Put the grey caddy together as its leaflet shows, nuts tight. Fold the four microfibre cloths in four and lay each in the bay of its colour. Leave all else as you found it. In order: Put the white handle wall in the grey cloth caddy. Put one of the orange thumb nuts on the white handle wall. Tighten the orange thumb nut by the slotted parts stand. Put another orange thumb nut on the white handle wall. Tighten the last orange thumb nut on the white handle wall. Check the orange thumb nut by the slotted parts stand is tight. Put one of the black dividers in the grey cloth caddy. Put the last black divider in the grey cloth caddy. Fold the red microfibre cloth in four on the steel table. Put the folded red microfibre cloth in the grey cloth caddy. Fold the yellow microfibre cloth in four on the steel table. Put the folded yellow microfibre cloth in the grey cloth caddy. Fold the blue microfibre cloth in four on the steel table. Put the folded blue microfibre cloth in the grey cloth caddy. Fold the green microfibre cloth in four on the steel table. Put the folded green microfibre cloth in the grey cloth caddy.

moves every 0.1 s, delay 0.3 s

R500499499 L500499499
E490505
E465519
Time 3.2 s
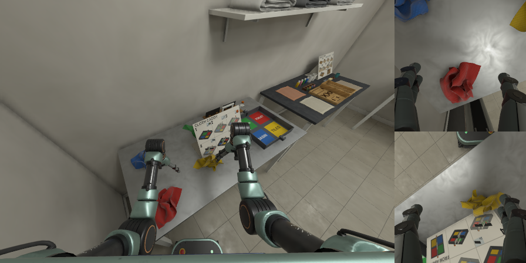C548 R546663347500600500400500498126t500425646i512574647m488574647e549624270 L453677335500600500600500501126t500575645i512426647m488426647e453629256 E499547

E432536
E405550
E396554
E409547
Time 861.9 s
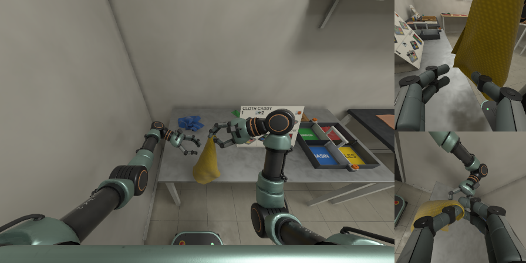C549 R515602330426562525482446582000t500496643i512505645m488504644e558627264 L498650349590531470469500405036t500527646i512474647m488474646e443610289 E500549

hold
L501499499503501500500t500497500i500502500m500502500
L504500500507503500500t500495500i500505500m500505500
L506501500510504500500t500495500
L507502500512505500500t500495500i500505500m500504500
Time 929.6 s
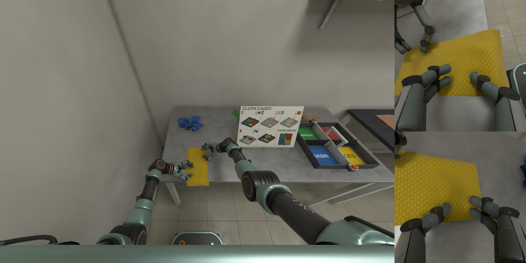C549 R511696371441576528500466594031t500475646i512524646m488524647e552612286 L489697339570567524500534406031t500525646i512477647m488476647e446631249 E500549

hold
hold
R502494498t500494500i500504500m500504500 L498494500t500506500i500496500m500496500
R504487498t500492500i500505500m500505499 L497487500t500508500i500494500m500495500
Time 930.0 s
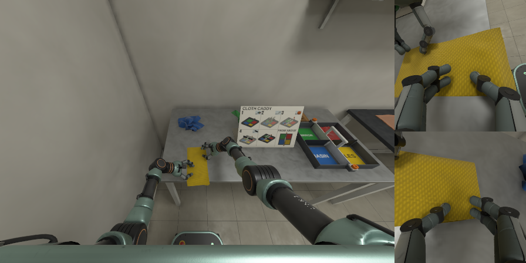C549 R511696373441576528500466594032t500475645i512524646m488524647e552609290 L490697340570567524500534406032t500525646i512477647m488476647e446631250 E500549

R504481497t500494500i500505500m500505500 L497482500t500506500
R505480495t500499500 L496482498501500501500t500501500
R508486484504499501500 L492487493505500500500
R511492472507499502500t500502500 L487493488509500499500t500498500
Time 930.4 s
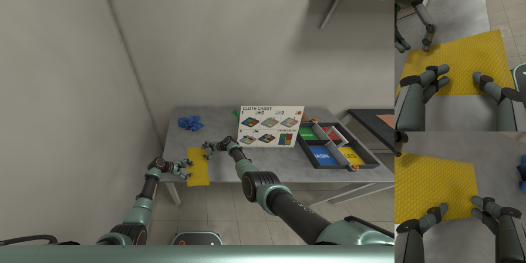C549 R512694372441576528500466594041t500469645i512527646m488527646e552613285 L489694339570567524500534406041t500531646i512473647m488473647e446631249 E500549

R513496462509498503500 L484496485512500499500
R515494456511498504500 L481495482514501499500
R517494452512498505500 L480495480516501499500
R518495451512498505500 L479496480516501498500
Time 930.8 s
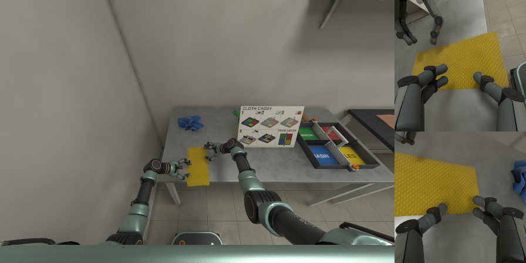C549 R516688363439573533500459591042t500469645i512529646m488529647e554625266 L484689336570564531500544410042t500531646i512471647m488471647e443633240 E500549

R516497452513497505500 L481497480516500498500
R512502453516497504500 L487501480516500499500
R508507455518497504500 L494506478516501499500
R506510455519497503500 L497508478515501499500
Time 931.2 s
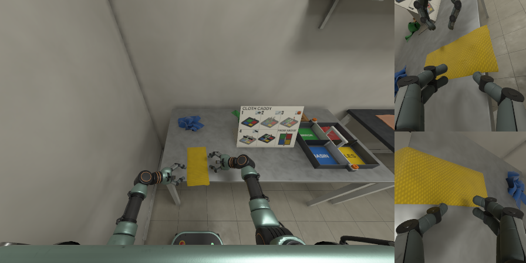C549 R522686347435564541500446584042t500470645i512529646m488529647e559632248 L477688330571556542499560420042t500530646i512471647m488471647e437633230 E500549

R506510456520497503500 L497508478515501499500
R505509457519497503500 L497507479515501499500
R505511459518497503500 L497509479514500500500
R502514470516498502500 L499512483513500500500
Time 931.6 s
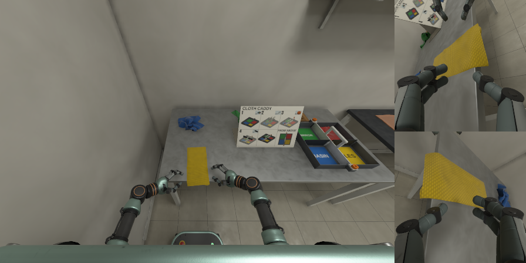C549 R526689327430547553499424565042t500470645i512529646m488529647e566632222 L474690321573543553500578437042t500530646i512471647m488471647e433631217 E500549

R500519480513499501500 L501517486513500500500
R497520486512500500500 L502519488512500500500
R497520487512500500500 L503519489511500500500
R497520486512500500500 L503519488512500500500
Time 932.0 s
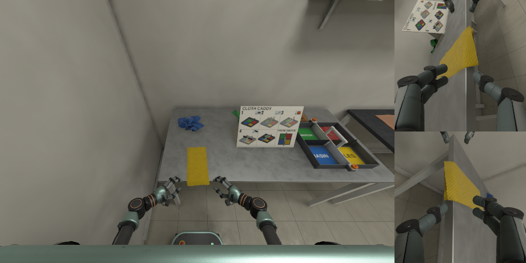C549 R527695314427532560500412547042t500470645i512529646m488529647e567630214 L473695314573532560500588453042t500530646i512471647m488471647e433630214 E500549

R498517488510500500500 L502515489511500500500
R499510492506500499500 L501509493
hold
hold
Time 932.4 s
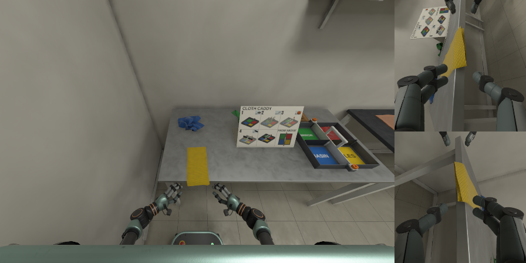C549 R526702309427522565500406533042t500470645i512529646m488529647e565631217 L474702309573522565500595468042t500530646i512471647m488471647e435631217 E500549

hold
hold
hold
L500500500
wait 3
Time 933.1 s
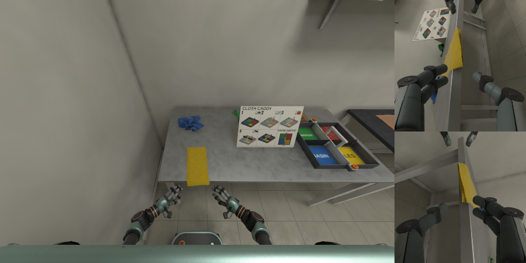C549 R526703308427521565500405531042t500470645i512529646m488529647e565631218 L474703309573521565500595469042t500530646i512471647m488471647e435631218 E500549

R496501507 L505501506
R492502514 L510502513
R489503519 L513503517
R490503519500500501500 L513503517500501500500
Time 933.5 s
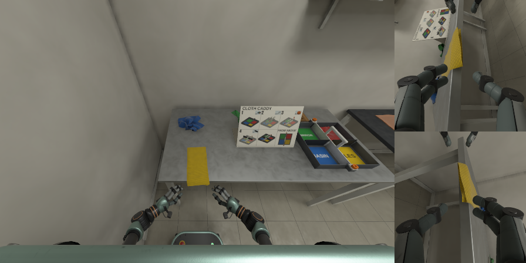C549 R525704309427521565500405531042t500470645i512529646m488529647e565632219 L475703310573521565500595469042t500530646i512471647m488471647e435632219 E500549

R490503518 L513503517
R489502517 L513502516
R487500515 L514501515
R487497513 L514498514
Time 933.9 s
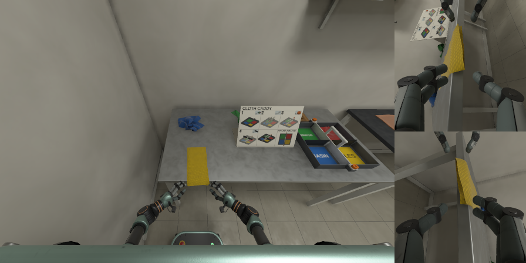C549 R521705317427520565501405531042t500470645i512529646m488529647e562633227 L480705317573521565500595469042t500530646i512471647m488471647e439633226 E500549

R491492508 L509492509
R497487502 L503487502
R500484498 L500484498
R500485498 L500485497
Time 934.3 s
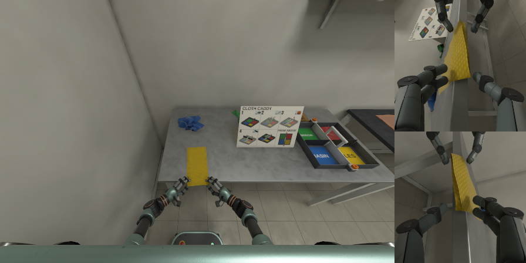C549 R516704322427521565501405531042t500470645i512529646m488529647e559633231 L485704322573521565500595469042t500530646i512471647m488471647e442633231 E500549

R500490499 L500490498
hold
hold
hold
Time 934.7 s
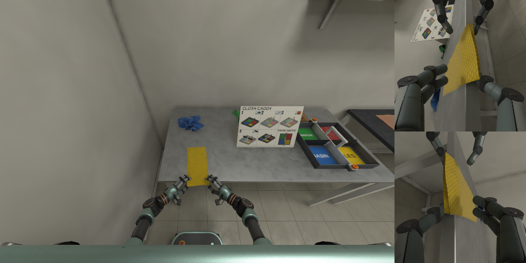C549 R516699323427521565500405531042t500470645i512529646m488529647e559633226 L485699323573521565500595469042t500530646i512471647m488471647e442633226 E500549

Rt500503500i500497500m500497500 Lt500497500i500503500m500503500
R500500498t500504499m500497499 L500500497t500496499i500504499m500504499
Rt500503500m500497500 Lt500497500m500504500
R500500499t500502500m500498500 L500501497t500497499i500503499m500503499
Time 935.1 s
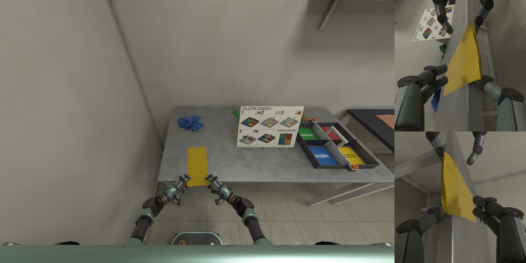C549 R516699322427521565500405531041t500470645i512529646m488529647e559633226 L485699322573521565500595469041t500530646i512471647m488472647e442633226 E500549

R500500499t500507499i500495499m500494499 L500501497t500492498i500506499m500506499
R500501499t500504500i500495500m500495500 Lt500496500i500504500m500505500
R500501498t500504500m500495500 L500500497t500497501i500504501
Rt500503501i500496501m500496501 L500500497t500498502i500503501m500503501
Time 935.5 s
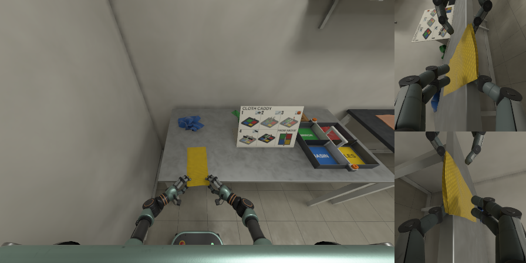C549 R516699322427521565500405531034t500474645i512526646m488525646e559633226 L485699322573521565500595469032t500525645i512476646m488476646e442633226 E500549

R500500498t500504500i500496500m500496500 L500500497t500497500i500504500m500504500
R500501499t500504500i500495500m500495500 L500501497t500495500i500505500m500505500
R500501499t500505500i500495500m500495500 L499501497t500495500i500505500m500505500
R500500499i500495500m500496500 L499500497t500499500i500501500m500501500
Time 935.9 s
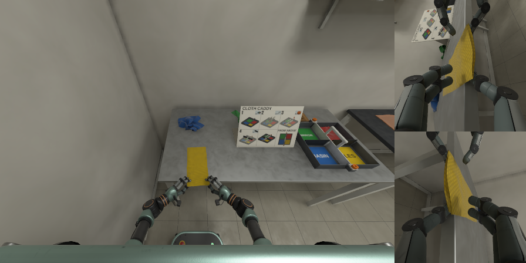C549 R516700322427521565501405531023t500480645i512520647m488519647e559633226 L485700321573521565500595469023t500521646i512480647m488481647e442633225 E500549

Rt500503499i500497499m500497499 L500500498t500494498i500505499m500505499
Rt500501500i500498500m500499500 Lt500498500i500502500m500501500
Rt500505499i500496499m500496499 Lt500494499i500505499m500504499
Rt500510496i500493497m500492497 Lt500490496i500508497m500508497
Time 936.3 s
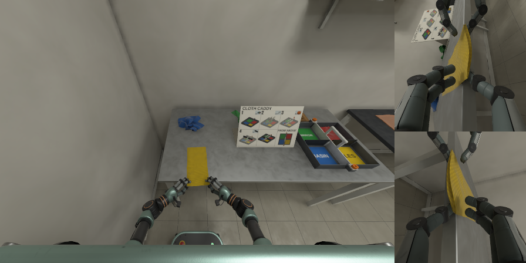C549 R516700322427521565501405531013t500484645i512515646m488515646e559633226 L485700320573521565500595469015t500517645i512484647m488485646e442633225 E500549

Rt500502500i500498500m500498500 Lt500500501i500501500m500501500
Rt500497501i500502501m500502501 Lt500499501i500503501m500502501
Rt500500503i500499502m500499502 Lt500501503m500501502
Rm500497501 Lt500497501i500503501m500503501
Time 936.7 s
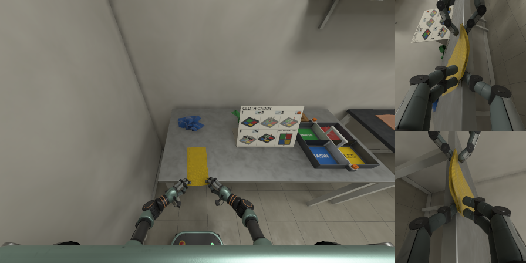C549 R516700322427521565500405531002t500490643i512510645m488510645e559633226 L485700320573521565500595469002t500509643i512490645m488491645e442633225 E500549

Ri500496500 Lt500496500i500505500m500504500
Rt500506500i500495500m500495500 Lt500495500i500505500m500505500
Rt500507499i500495500m500495500 Lt500495500i500505500m500505500
Rt500507499i500495500m500494500 Lt500494500i500506500m500506500
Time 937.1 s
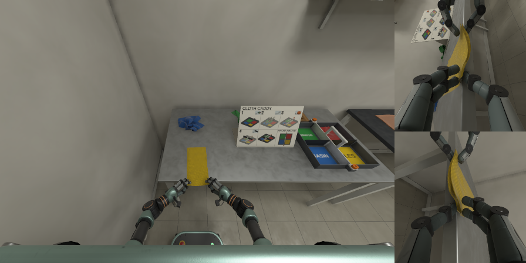C549 R516700322427521565500405531004t500489646i512510647m488509647e559633226 L485700320573521565500595469001t500509646i512491647m488492647e442633225 E500549

Rt500508499i500494500m500493499 Lt500498499i500507499m500507499
Rt500504498i500493499m500492498 Lt500491496i500507497m500507497
Rt500508496i500495498m500493497 Lt500484492i500512494m500513494
Rt500515493i500490495m500488495 Lt500478489i500516492m500517492
Rt500521490i500486493m500484493
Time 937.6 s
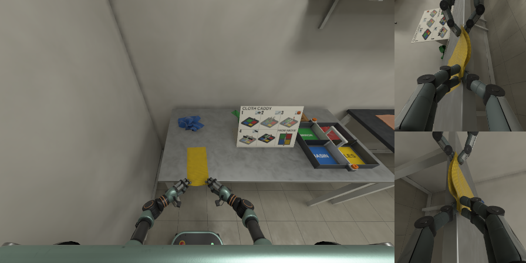C549 R517700322427521565500405531000t500490648i512507648m488507649e559633226 L485700320573521565500595469000t500509648i512494649m488493649e442633225 E500549

Rt500523489i500485493m500483492
hold
R500499502500500500500
hold
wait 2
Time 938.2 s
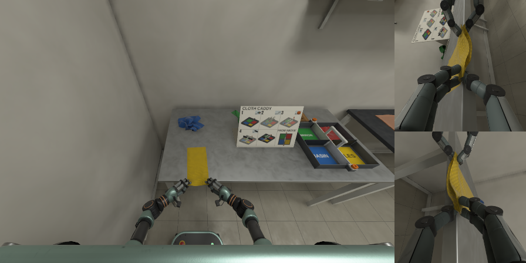C549 R516700322427521565500405531000t500492647i512506648m488506648e559633227 L485700320573521565500595469000t500508647i512494648m488494648e442633225 E500549

hold
R499491502497500500500 L500492501497500500500
R500482503494500500500 L499483503493500500500
R500473505491500500500 L499473505490500500500
R501470503488500500500t500516493i500489495m500488495 L499469506489500500500
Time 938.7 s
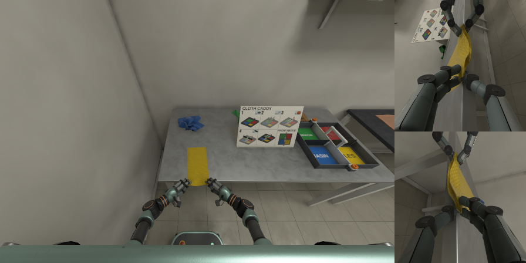C549 R516699321427522564500406533000t500492647i512505648m488506648e559633225 L485699320573522564500595468000t500508647i512494648m488494648e442633224 E500549

R501467503488501500500t500512495i500492496m500491496 L499467506488500500500
R501467502487501500500 L499467506487499500500
R501466503487500500500 L500466505487499500500
R500466503487500500500 L500466504487500500500
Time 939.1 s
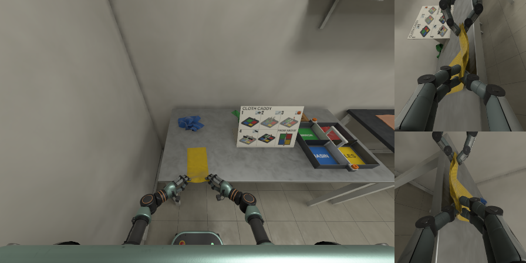C549 R517688323427532560500411546000t500492647i512506648m488506648e560632218 L485688322573532560499589454000t500508647i512494648m488494648e442632217 E500549

R500466503487500500500 L500465503487500499500
R500466502487500501500 L500466503487500499500
R500466502488500501500 L500467503488500500500
R500466503488500501500 L500465503488500500500
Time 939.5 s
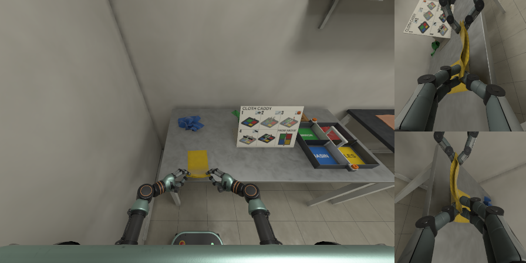C549 R517675324427543554500421562000t500492647i512507648m488506648e559631216 L485675324573543554499579438000t500508647i512494648m488494648e442631216 E500549

R499466503487500500500 L501465503487500500500
R500466503487500500500 L501466503487500499500
R500465501487500500500 L500466502487500499500
R500466499488500500500 L500467499487500500500
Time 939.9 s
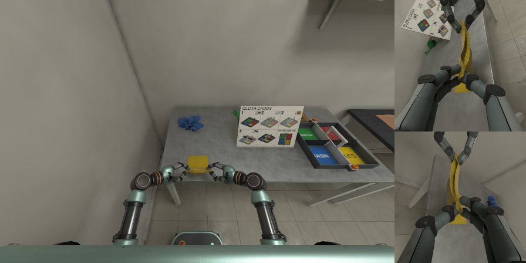C549 R517661326427551545500434575000t500492647i512507648m488506648e560632220 L485661325573551545500567425000t500508647i512494648m488494648e443632219 E500549

R499465498488500500500 L500465498488500500500
R499465496487499501500 L500464496488500500500
R500466496487499501500 L500466495487501500500
R500466494487500500500 L500467494487501500500
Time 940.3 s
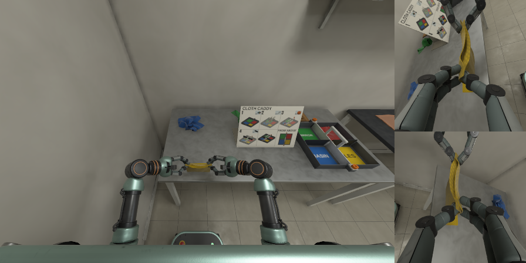C549 R517647325427559536500448585000t500492647i512507648m488506648e560633227 L485648325573559536500552415000t500508647i512494648m488495648e444633227 E500549

R500475488488500500500 L500475489488500500500
R499487481490500500500 L500486482489500500500
R500500474491499500500 L500499474491500500500
R500511473493499500500 L501510472493501499500
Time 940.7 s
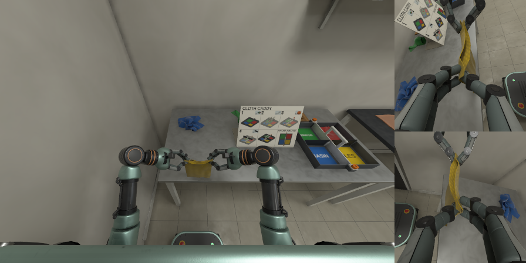C549 R517635322427564525500464593000t500492647i512507648m488506648e560633236 L485635322573564525500536407000t500508647i512494648m488495648e444633236 E500549

R500523480 L501522479
R500531491499500501500 L500531491498500500500
R500535498 L499536498
R500534503 L500534502
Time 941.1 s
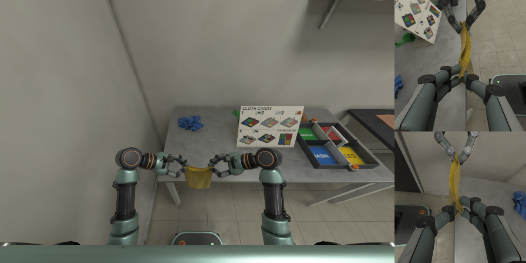C549 R517639314427566518500473596000t500492647i512507648m488506648e560633231 L485639313573566518500527404000t500508647i512494648m488495648e444633231 E500549

R500526513 L500526513
R500516525i500490496m500490495 L500516525
R500511533 L499511533501500500500
R500510535i500491496m500490496 L499511535
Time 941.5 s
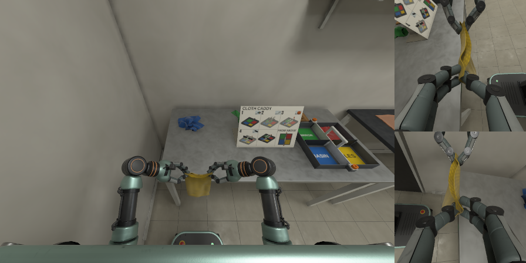C549 R517652315426565518500474596000t500492647i512507648m488506648e560633228 L485652315573566517500525403000t500508647i512494648m488495648e444633228 E500549

R500508534502500499500 L500508534503500500500
R500505534505500499500 L500505534505500500500
R500503534506500500500 L500503533506500500500
R500504534506501500500t500513494i500490496m500489495 L500504534506500501500
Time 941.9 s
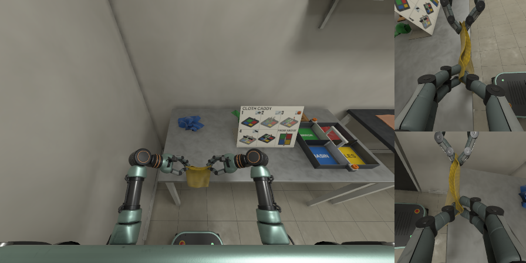C549 R517657327426565518500474596000t500492647i512507648m488506648e560633237 L485657327573566518500526403000t500508647i512494648m488495648e443633237 E500549

R501506534506501500500t500512495i500491496m500490496 L500506535506499501500
R500508534506501500500 L500508535506499500500
R500509534506500500500 L500510533506500500500
R500510533506500499500t500513494i500490496 L500511532506500500500
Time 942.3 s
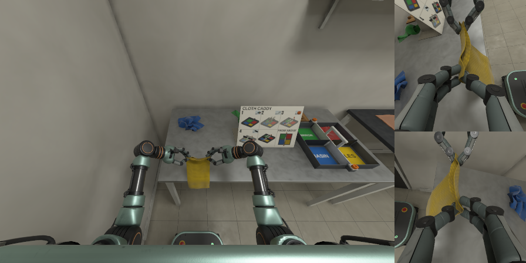C549 R517659344427564523500465594000t500492647i512507648m488506648e560631251 L485659344573564523499535406000t500508647i512494648m488495648e442631251 E500549

R501511532506500499500t500514493i500489495m500488495 L500511532506499500500
R500513531506501500500t500516492i500488494m500487494 L500512532506499500500
R500514531506501500500t500517491i500487494m500486493 L500514532506500500500
R500514530506501500500t500519491i500486494m500485493 L499515530505500501500
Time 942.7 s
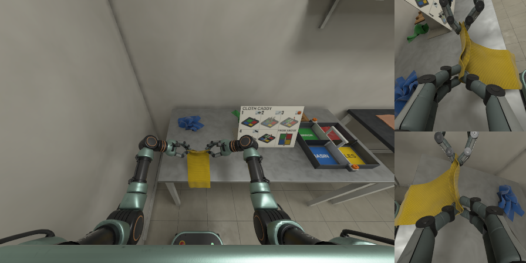C549 R517664358427562528499458591000t500493647i512507648m488506648e560628261 L485664357573562528500542409000t500508647i512495648m488495648e442628261 E500549

R500512526505500500500t500520490i500484493m500484492 L499512525505499501500
R501509518503500500500 L499509518504499500500
R501504509502500499500 L500504509
Rt500515493i500488495m500488495 L500500502
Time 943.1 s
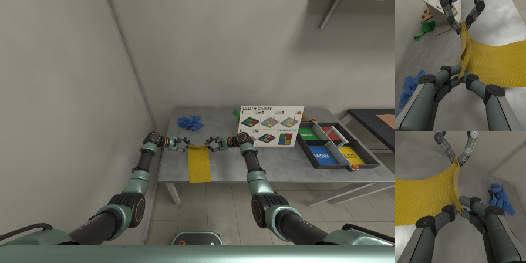C549 R517670370426559533500451587000t500493647i512506648m488505648e560623272 L485670370573560533499548412000t500508647i512495648m488495648e442622272 E500549

Rt500511495i500491496m500491496
hold
R500499499500501500500
hold
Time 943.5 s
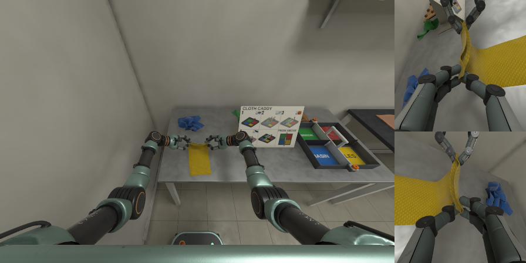C549 R517671373427559534499450587000t500493647i512506648m488506648e560621275 L485672373573559534500550413000t500508647i512495648m488495648e441621274 E500549

hold
hold
R500501494503500500500 L501501492503500500500
R501505489505500500500 L501505485505500500500
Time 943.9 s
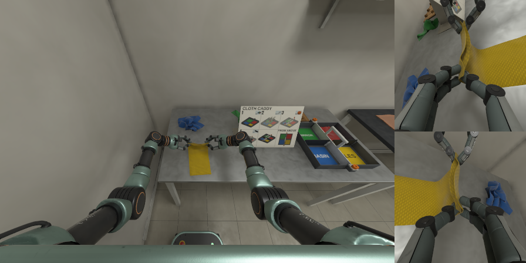C549 R517672373427559534500450587000t500493647i512506648m488506648e559621274 L485672373573559534500550413000t500508647i512495648m488495648e442621274 E500549

R502508484507500500500 L502508479507500500500
R503508483509500501500 L503508477508500500500
R503511481509500501500 L503511475509500500500
R503513480508500500500 L503512475509500500500
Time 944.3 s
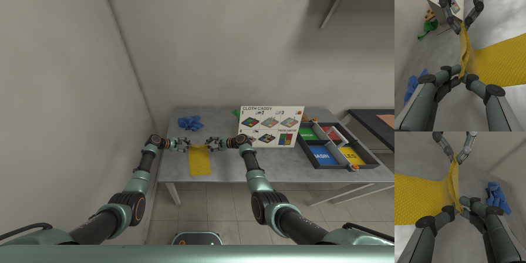C549 R517673370427557538500445584000t500493647i512506648m488506648e560624269 L485673368573557537500555416000t500508647i512495648m488495648e442625268 E500549

R502513479508500500500 L503513477508500500500
R502513478508500500500 L503514477507500500500
R503513477507501500500 L502514478507500500500
R503514477507500500500 L502514477508500500500
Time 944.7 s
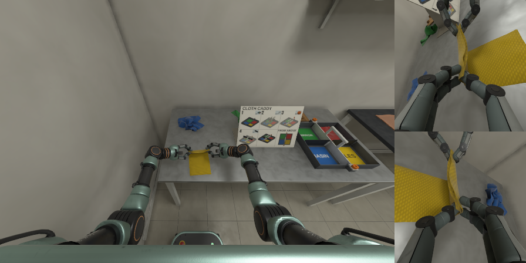C549 R518679363427552544500435576000t500493647i512506648m488506648e560629259 L487679359573552544500564424000t500508647i512495648m488495648e443630256 E500549

R503516477508500500500 L502515477508500500500
R502515478509500500500 L503515477508500500500
R502516478508500500500 L503515478508500500500
R502515478508500500500 L502515478509500500500
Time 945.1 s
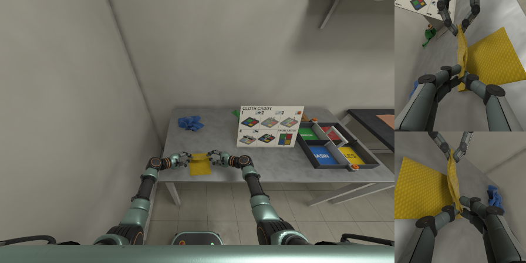C549 R520685354427547550500428569000t500493647i512506648m488506648e561631249 L488685350573548549500572431000t500508647i512495648m488495648e444632246 E500549

R501514477509500500500 L501515478509500500500
R500513477509500500500 L500514477509500500500
R500511480507500500500 L500510480508500499500
R500508485506500500500 L499508485506500500500
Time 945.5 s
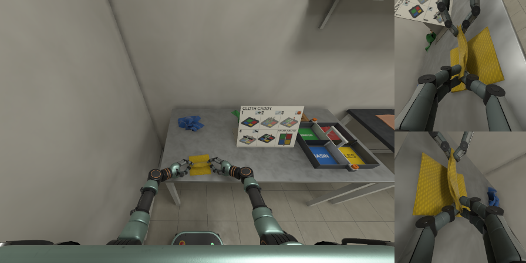C549 R520691345427541555500420560000t500493647i512506648m488506648e562633241 L488691342573541555499580440000t500508647i512495648m488495648e444633238 E500549

R500504492 L499504492503500500500
R499501497
hold
hold
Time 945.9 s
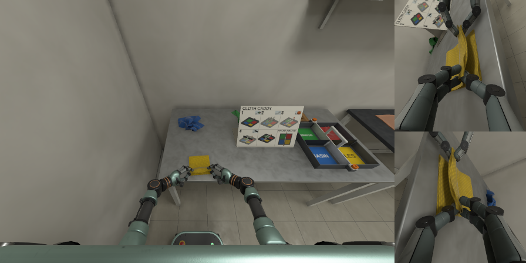C549 R520695340427536558500415553000t500493647i512506648m488506648e562633237 L488695336573537558500585447000t500508647i512495648m488495648e444633234 E500549

R500499499
Rt500510495i500493496m500492496 Lt500482491i500514493m500514493
R500498498499500500500t500504497i500497498m500497498 L500498498499501500500t500491495i500506496m500506496
R500497498498500500500t500497498i500503499m500504498 L500498498498501500500t500501498i500497498m500497498
R500497498497500500500t500493499i500507500m500507499 L500497498497500500500t500507499i500492499m500492499
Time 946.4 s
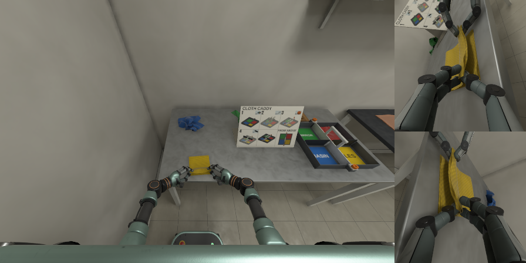C549 R520695339427536558500415553000t500492647i512506648m488506648e562633237 L488695336573536558500585447000t500508647i512495648m488495648e444633234 E500549

R500497499t500495499i500506499 Lt500505499i500494499m500494499
R500497499498500500500t500493500i500508500m500508500 L500497499498500500500t500509500i500491500m500491500
R500498498498500500500i500505500m500505500 L500498499498500499500t500505500i500494500m500495500
Li500496500
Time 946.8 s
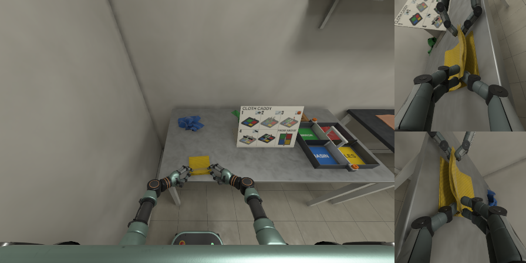C549 R520694339427538557500417556007t500487645i512511647m488511647e562633236 L488694336573538556499583444006t500512645i512489646m488489646e444633233 E500549

Ri500501500
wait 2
R507498496497500500500t500498500i500502500m500502500 L493498496497500501500t500502500i500498500m500498500
R514496493494500500500 L486496492494500501500
R517492492491500500500 L483491491491500501500t500502500
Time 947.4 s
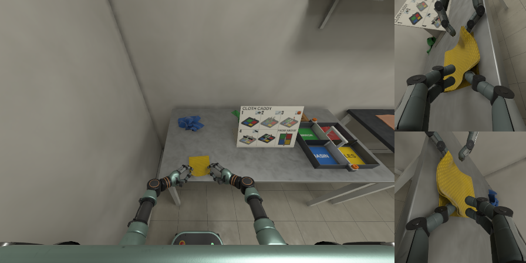C549 R520694339427539556500418557016t500483645i512516647m488516647e562633236 L488694336573539556500582443016t500517645i512484646m488484646e444633233 E500549

R514488494489500500500 L485487493490499501500
R510484496489501499500 L490483496489499501500
R506482498489501498500 L494482499489499501500
R504483499491501499500 L496483500491499501500
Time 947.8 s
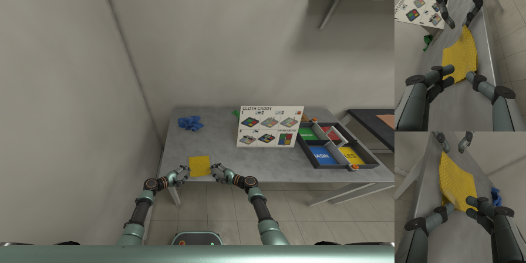C549 R525692337427544552500424565020t500481645i512518647m488518647e566633233 L483692333573545552499576435019t500519645i512482646m488482646e440633230 E500549

R503486500493501499500 L497487499493499501500
R501493499 L498493499496499501500
R500496499498500500500
hold
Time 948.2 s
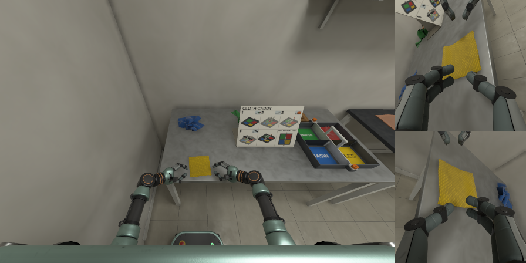C549 R528686336429552546500434575020t500481645i512518647m488518647e568633232 L481685332571553546499566425020t500519645i512482646m488482646e439633229 E500549

hold
R496501505498500500500t500496500i500504500m500504500 L504500506498501499500t500504500i500496500m500495500
R491502511496501499500t500494500i500506500m500506500 L507502514495501498500t500506500i500494500m500494500
R487502517493501499500 L510503521493501497500
